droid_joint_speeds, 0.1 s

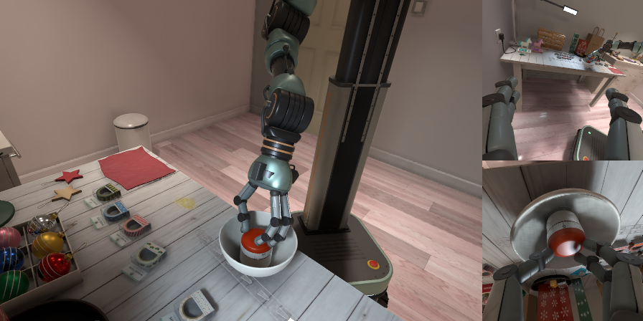R joints 3 25 69 10 -51 -36, 487 -498 77, 36 -29 -89, 79 59 13, 35, tips 0 -21 142, 12 37 146, -12 25 146. L joints 15 37 50 113 -90 -5, 499 359 264, 33 -91 -24, -90 -38 22, 126, tips 0 75 145, 12 -74 147, -12 -74 147. Torso joints 891. Camera 879 -594 466, -85 14 -50, 14 99 4

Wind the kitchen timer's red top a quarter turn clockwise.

[0.12, -0.14, -0.07, -0.47, -0.24, 0.87, 0.84, 0.000, 0.011, -0.011, 0.000, 0.000, 0.000, 0.000, 0.000, 0.000, -0.01, 0.00, 0.01, 0.00, 0.00, 0.00, 0.00, 0.000, 0.000, 0.000, 0.000, 0.000, 0.000, 0.000, 0.000, 0.000, 0.000]
